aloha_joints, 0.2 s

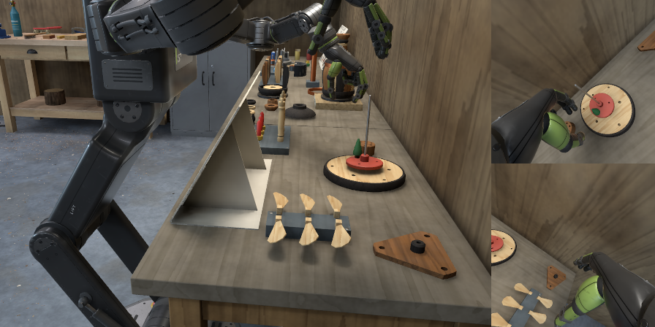R joints 98 54 -66 120 -104 98 -118, 448 -204 375, 0 0 -100, 100 0 0, 96, tips 15 -12 123, 21 106 124, 4 106 125, -13 107 122, -28 104 102. L joints 68 52 -64 116 54 -81 50, 495 190 207, -3 1 -100, -99 15 3, 43, tips 15 -18 124, 24 -76 126, 7 -76 126, -10 -40 66, -21 -39 59. Torso joints 453. Base. Camera 362 -1007 464, -11 93 -36, 99 12 1
[1.183, 0.901, -1.108, 2.030, 0.938, -1.418, 0.878, 0.45, 0.015, -0.018, 0.124, 0.024, -0.076, 0.126, 0.007, -0.076, 0.126, -0.010, -0.040, 0.066, -0.021, -0.039, 0.059, 1.716, 0.941, -1.153, 2.094, -1.820, 1.713, -2.067, 1.00, 0.015, -0.012, 0.123, 0.021, 0.106, 0.124, 0.004, 0.106, 0.125, -0.013, 0.107, 0.122, -0.028, 0.104, 0.102, 0.453, 0.000, 0.000, 0.000]

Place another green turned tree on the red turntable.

[1.182, 1.014, -1.062, 2.090, 1.087, -1.348, 0.696, 0.45, 0.015, -0.017, 0.125, 0.023, -0.076, 0.126, 0.007, -0.076, 0.126, -0.010, -0.040, 0.066, -0.021, -0.039, 0.059, 1.716, 0.941, -1.154, 2.093, -1.821, 1.713, -2.068, 1.00, 0.015, -0.012, 0.123, 0.021, 0.106, 0.124, 0.004, 0.106, 0.125, -0.013, 0.107, 0.122, -0.028, 0.104, 0.102, 0.453, 0.000, 0.000, 0.000]
